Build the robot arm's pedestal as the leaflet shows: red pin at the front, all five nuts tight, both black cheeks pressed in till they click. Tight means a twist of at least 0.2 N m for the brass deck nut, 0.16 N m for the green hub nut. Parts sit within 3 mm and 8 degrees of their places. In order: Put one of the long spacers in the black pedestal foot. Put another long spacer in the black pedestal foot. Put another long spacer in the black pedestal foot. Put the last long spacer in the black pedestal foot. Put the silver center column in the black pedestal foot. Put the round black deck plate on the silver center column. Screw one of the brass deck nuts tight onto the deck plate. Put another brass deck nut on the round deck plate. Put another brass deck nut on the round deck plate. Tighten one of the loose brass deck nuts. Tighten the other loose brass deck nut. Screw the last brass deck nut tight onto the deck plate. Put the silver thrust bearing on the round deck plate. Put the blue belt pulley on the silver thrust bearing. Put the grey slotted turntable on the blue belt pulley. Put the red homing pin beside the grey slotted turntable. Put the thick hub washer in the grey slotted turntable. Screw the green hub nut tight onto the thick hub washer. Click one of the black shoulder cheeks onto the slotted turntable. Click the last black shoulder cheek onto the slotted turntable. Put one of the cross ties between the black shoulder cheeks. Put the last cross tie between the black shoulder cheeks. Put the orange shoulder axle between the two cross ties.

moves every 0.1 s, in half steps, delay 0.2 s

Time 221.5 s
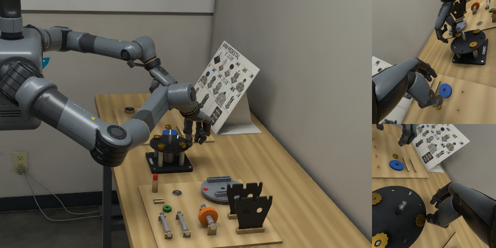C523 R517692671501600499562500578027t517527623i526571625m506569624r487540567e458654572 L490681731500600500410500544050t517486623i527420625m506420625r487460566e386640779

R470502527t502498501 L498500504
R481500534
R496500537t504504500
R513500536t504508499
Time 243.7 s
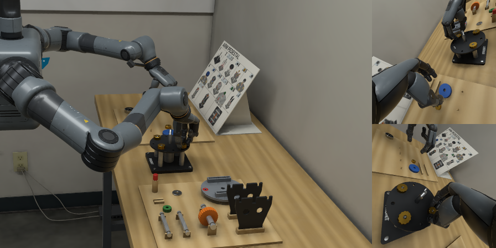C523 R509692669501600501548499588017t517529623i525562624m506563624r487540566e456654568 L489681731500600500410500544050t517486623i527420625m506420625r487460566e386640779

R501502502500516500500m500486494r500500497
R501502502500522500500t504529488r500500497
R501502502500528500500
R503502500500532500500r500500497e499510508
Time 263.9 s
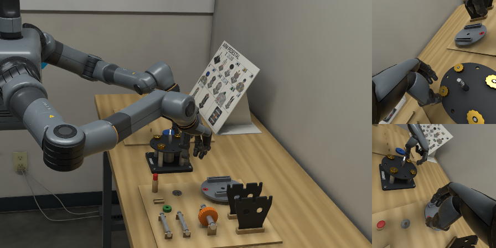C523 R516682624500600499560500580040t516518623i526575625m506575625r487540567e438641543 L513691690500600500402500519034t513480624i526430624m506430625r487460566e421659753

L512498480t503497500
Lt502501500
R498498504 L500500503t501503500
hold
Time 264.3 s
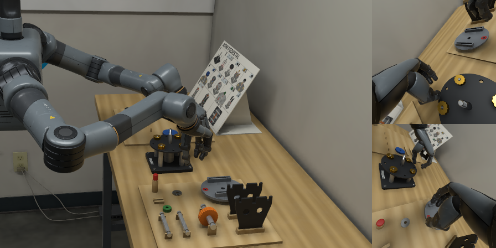C523 R516682623500600499560500580040t516518623i526575625m506575625r487540567e438641542 L517691685500600500402500519027t516474623i526430624m506430625r487460566e425659749

L493502488
L477500472500502500500
L461500475
L455498498e478504523
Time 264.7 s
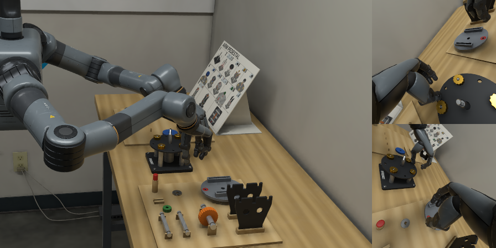C523 R516683624500600499560500580040t516518623i526575625m506575625r487540567e438641543 L515691682500600500402500519030t517476623i526430624m506430625r487460566e425660748

L462500523e470500532
L479502538e473498530
R500500503 L497502541t498503501
L514502540t495502501
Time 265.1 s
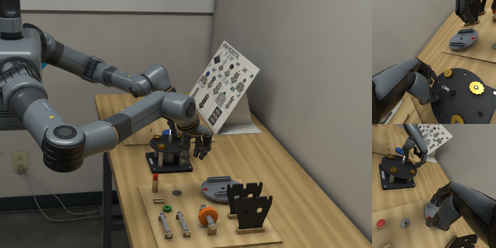C523 R516682623500600499560500580040t516518623i526575625m506575625r487540567e438641542 L507691684500600500402500520029t520475623i526430624m506430625r487460566e420660754

L527502530
L535502515t496495499
L539500491t498493499
L537500470t500495499
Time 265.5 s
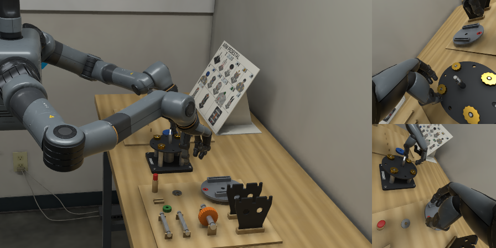C523 R516682624500600499560500580040t516518623i526575625m506575625r487540567e438641543 L510691690500600500402500519035t515481624i526430624m506430625r487460566e419659755

R499500496 L519498456
L488498453499500498500t502498500
L465498469t502501500
L454500501
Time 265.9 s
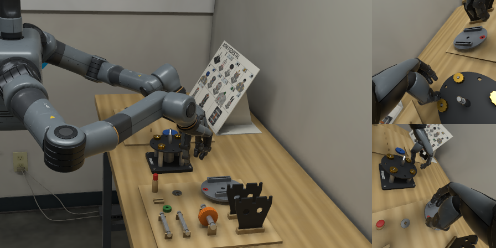C523 R516683623500600499560500580040t516518623i526575625m506575625r487540567e438641542 L515691682500600500402500520029t515475623i526430624m506430625r487460566e425659749

L461500524
L479500538
R500500503 L498502542t498503501
L514502540t496503500
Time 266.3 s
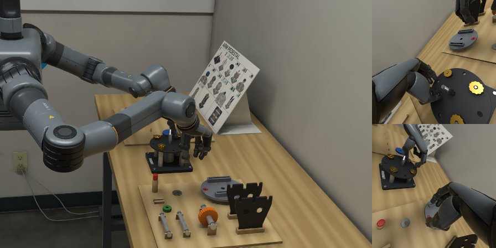C523 R516682623500600499560500580040t516518623i526575625m506575625r487540567e438641542 L507691684500600499402501520029t520475623i526430624m506430625r487460566e419661753

L527504530t495498500
L535502515t496495499e516486495
L539500491t498493499
R502500496 L537500470t500494499
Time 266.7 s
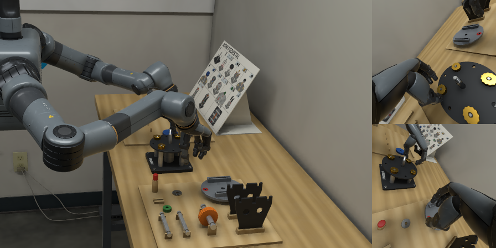C523 R516682624500600499560500580040t516518623i526575625m506575625r487540567e438641543 L511691691500600500402500520034t515481624i526430624m506430625r487460566e419659755

L519498456t501495500
L489498452t502497500
L465498469t502500500
L454500501t502502500
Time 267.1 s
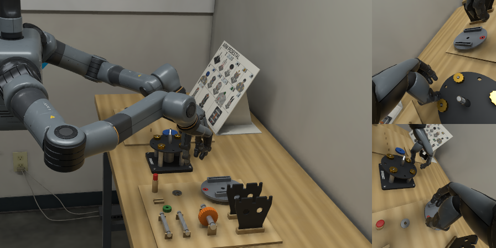C523 R516682624500600499560500580040t516518623i526575625m506575625r487540567e438641543 L515691682500600500402500520028t515474623i526430624m506430625r487460566e425659749

L462500526
L480500539
R500500503 L493502539t497504501
L500502528t495504501
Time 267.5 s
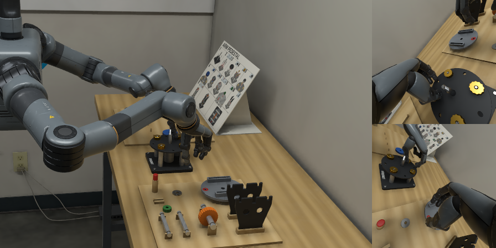C523 R516682623500600499560500580040t516518623i526575625m506575625r487540567e438641542 L507691684501600499402501520027t521474623i526430624m506430625r487460566e419661753

Lt492504500
Lt494501500
Lt496498499
L499500498t498497500
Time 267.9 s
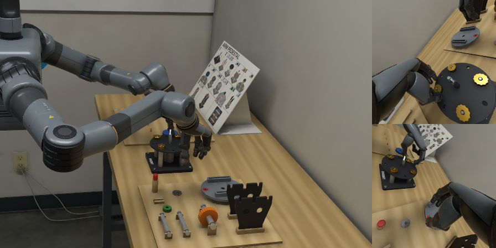C523 R516682624500600499560500580040t516518623i526575625m506575625r487540567e438641543 L507691688500600499402500520034t516480624i526430624m506430625r487460566e418660755

R499500496 L488496494
L485496497500490500500t501497500
L492500499500472500500t502498500
L499500498500448500500t503499500e517512473
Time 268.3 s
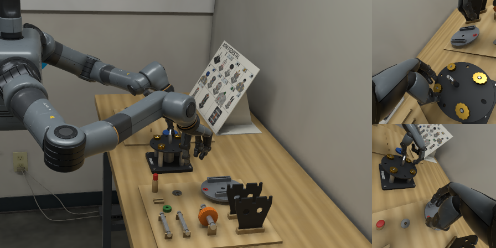C523 R516682624500600499560500580040t516518623i526575625m506575625r487540567e438641543 L505691688500600500401500517031t514477624i526430624m506430625r487460566e417661755

L502500499501424502500
L502500499501422502500
L499500498500436500500
L497502500502458499500
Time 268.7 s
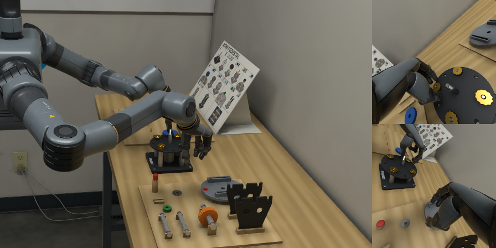C523 R516682624500600499560500580040t516518623i526575625m506575625r487540567e438641542 L505691688500600499405500470030t516477624i526430624m506430625r487460566e422665747

L498504501503482497500
L500504500503496497500
hold
R501500502 L500502500502500499500
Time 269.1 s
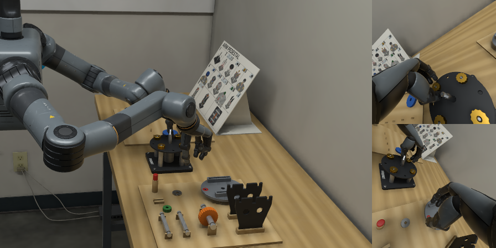C523 R516682624500600499560500580040t516518623i526575625m506575625r487540567e438641542 L505691688502600500412502452030t516477624i526430624m506430625r487460566e424666743

hold
R500500500
Lt500494500i500504500m500506500
hold
Li500504500m500506500
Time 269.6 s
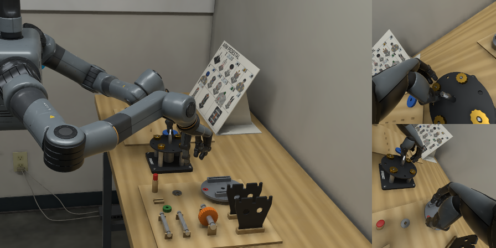C523 R516682624500600499560500580040t516518623i526575625m506575625r487540567e438641543 L505691688502600501412503452030t516477624i526430624m506430625r487460566e424666743

Lt500499500i500504500m500506500
Li500504500m500506499
Li500504500m500506499
Li500505500m500501499
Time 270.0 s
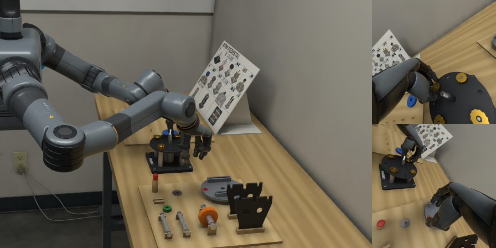C523 R516682624500600499560500580040t516518623i526575625m506575625r487540567e438641543 L505691688502600501412502452021t516474624i525435625m506437625r487460566e424666743

Li500505500
Lt501493499i500502500m500503499
L500502500500504500500t502481495i499507498m500509497r500500498
L499502498500508500500t503470490i499512495m500514494r500500497
